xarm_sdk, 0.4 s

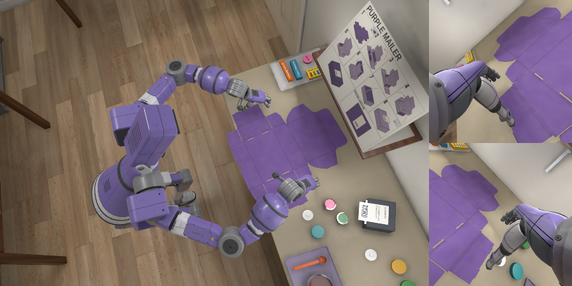R 652 -252 151, -14 -4 -99, 95 26 -14, 96, tips 15 -12 123, 21 106 124, 4 106 125, -13 107 122. L 609 195 75, -14 1 -99, -99 8 14, 96, tips 15 12 123, 21 -106 124, 4 -106 125, -13 -107 122. Base. Camera 435 -516 1599, -4 37 -93, 95 -28 -15
right.set_servo_cartesian([652.2, -251.9, 150.5, -172.0, -0.1, 105.3])
right.set_gripper_position(850)
right.move_thumb(14.9, -12.1, 123.1)
right.move_index(21.1, 105.7, 124.2)
right.move_middle(4.0, 106.4, 125.3)
right.move_ring(-12.5, 106.7, 121.6)
left.set_servo_cartesian([608.9, 194.8, 74.6, 172.1, -0.1, -94.6])
left.set_gripper_position(850)
left.move_thumb(15.1, 12.0, 123.1)
left.move_index(21.1, -105.7, 124.2)
left.move_middle(4.0, -106.2, 125.3)
left.move_ring(-12.5, -106.9, 121.5)
base.move(0.0, 0.0, 0.0)

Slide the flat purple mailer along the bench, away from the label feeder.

right.set_servo_cartesian([652.3, -252.4, 94.6, -172.0, -0.1, 105.3])
right.move_thumb(14.9, -12.0, 123.1)
right.move_index(21.1, 105.6, 124.2)
right.move_ring(-12.6, 106.7, 121.6)
left.set_servo_cartesian([608.8, 194.9, 74.7, 172.1, -0.1, -94.6])
base.move(-0.1, -0.2, 0.0)
